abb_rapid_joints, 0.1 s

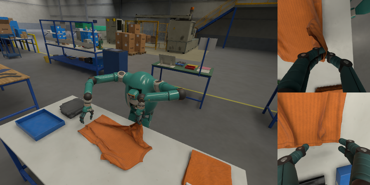R joints 80 61 -69 90 78 -75 47, 567 -246 94, 21 1 -98, 98 1 21, 79, tips 0 -49 145, 12 47 147, -12 47 147. L joints 99 78 -82 120 99 -80 45, 404 234 178, 2 0 -100, -95 31 -2, 0, tips 0 6 146, 12 -1 146, -12 -5 148. Torso joints 470. Base. Camera 1189 656 909, -78 -44 -45, -52 86 5
T_ROB_R: MoveAbsJ [80.3,60.9,-69.0,89.8,78.3,-74.9,46.8], vmax, fine, tool0;
T_ROB_R: g_MoveTo 79.2;
T_ROB_R: Set_thumb [0.0,-48.8,145.2];
T_ROB_R: Set_index [11.5,47.4,146.7];
T_ROB_R: Set_middle [-11.5,47.5,146.8];
T_ROB_L: MoveAbsJ [98.8,78.3,-82.1,120.4,99.0,-80.0,44.8], vmax, fine, tool0;
T_ROB_L: g_MoveTo 0.0;
T_ROB_L: Set_thumb [0.0,6.1,145.7];
T_ROB_L: Set_index [11.5,-0.9,145.5];
T_ROB_L: Set_middle [-11.5,-5.2,148.4];
Set_torso [469.9];
Set_base [0.0,0.0,0.0];

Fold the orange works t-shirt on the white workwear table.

T_ROB_R: MoveAbsJ [80.1,60.7,-69.1,89.5,78.3,-74.8,46.7], vmax, fine, tool0;
T_ROB_R: g_MoveTo 79.8;
T_ROB_R: Set_thumb [0.0,-49.1,145.2];
T_ROB_R: Set_index [11.5,47.8,146.7];
T_ROB_R: Set_middle [-11.5,47.9,146.8];
T_ROB_L: MoveAbsJ [99.1,80.0,-82.3,123.6,99.5,-79.8,46.2], vmax, fine, tool0;
T_ROB_L: g_MoveTo 0.3;
T_ROB_L: Set_thumb [0.0,-25.3,124.5];
T_ROB_L: Set_index [11.5,18.7,133.3];
T_ROB_L: Set_middle [-11.5,23.7,130.7];
Set_torso [470.7];
Set_base [0.0,0.1,0.0];
